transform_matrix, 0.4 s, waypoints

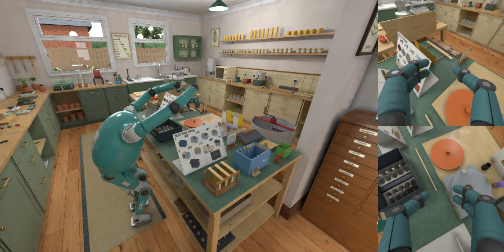R 633 5 325, 18 49 -85, 97 -25 6, 45, tips 0 -31 146, 12 31 147, -12 31 147. L 677 410 388, 48 75 -45, 83 -56 -4, 45, tips 0 32 145, 12 -30 146, -12 -30 147. Base. Camera 68 -1275 792, 34 84 -43, 92 -38 -1
right matrix: 0.183 0.967 0.178 0.633 0.834 -0.249 0.493 0.005 0.521 0.058 -0.852 0.325; gripper: 0.045; thumb: 0.000 -0.031 0.146; index: 0.012 0.031 0.147; middle: -0.012 0.031 0.147
left matrix: 0.283 0.829 0.482 0.677 0.351 -0.558 0.752 0.410 0.892 -0.044 -0.449 0.388; gripper: 0.045; thumb: 0.000 0.032 0.145; index: 0.012 -0.030 0.146; middle: -0.012 -0.030 0.147
base: 0.000 0.000 0.000

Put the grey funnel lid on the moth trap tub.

right matrix: 0.503 0.752 0.426 0.704 0.632 -0.656 0.413 -0.037 0.590 0.062 -0.805 0.307
left matrix: 0.447 0.654 0.611 0.733 0.318 -0.754 0.574 0.303 0.836 -0.062 -0.545 0.384; gripper: 0.046; index: 0.012 -0.031 0.146; middle: -0.012 -0.030 0.146
